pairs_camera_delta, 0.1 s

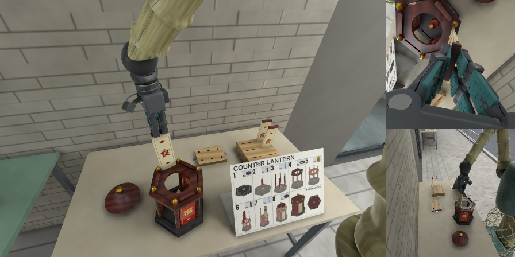R -114 2 565, 7 76 65, -49 -54 69, 11. Base. Head -15 37. Camera 763, 0 -79 -61

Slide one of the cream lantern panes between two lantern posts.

position x=+14 y=+17 z=+24 rotation rx=-2.2 ry=-2.2 rz=+2.9 grip=-11 | base forward=+0 left=+0 turn_left=+0.0
